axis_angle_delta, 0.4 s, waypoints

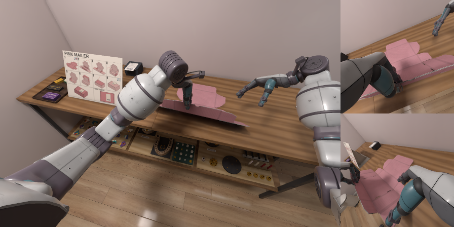R 751 -247 180, -59 52 -62, 80 48 -36, 119, tips 22 -13 152, 30 128 154, 6 130 155. L 655 51 159, -21 -21 -95, -97 -2 22, 0, tips 22 -36 153, 30 -52 151, 6 -57 152. Base. Head 14 49. Camera 163 19 636, 64 16 -75, 25 -97 0

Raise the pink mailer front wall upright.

right position: 2.0 2.7 -2.3; rotation: 0.45 0.86 -0.22 16.9; thumb: 0.0 0.1 0.0; index: 0.0 0.1 0.0; middle: 0.0 0.0 0.0
left position: -5.1 -1.0 -5.8; rotation: -0.02 0.16 0.99 14.9; thumb: 0.4 -2.6 -0.8; index: -0.2 0.7 -0.3; middle: 0.0 0.5 -0.3
